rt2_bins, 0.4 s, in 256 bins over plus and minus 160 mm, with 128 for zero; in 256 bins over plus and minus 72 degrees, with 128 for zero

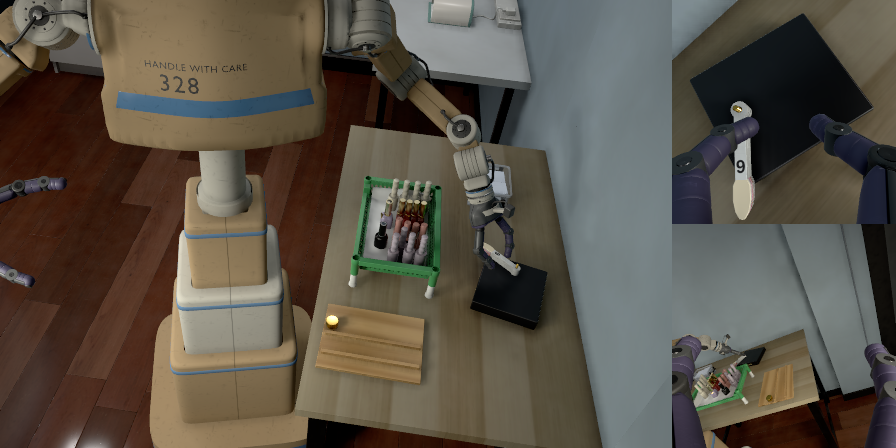R 427 -247 478, 23 97 -7, 87 -24 -43, 126, tips 0 -74 146, 0 74 147. L 178 620 91, 47 32 -82, 51 -86 -4, 40, tips 0 29 146, 0 -28 147. Base. Camera 1113 33 1123, -71 15 -69, 14 99 7

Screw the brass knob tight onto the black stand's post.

0 128 128 128 128 128 128 0 128 128 128 128 128 128 193 69 125 126 140 121 174 128 128 128 128 128 128 128 128 128
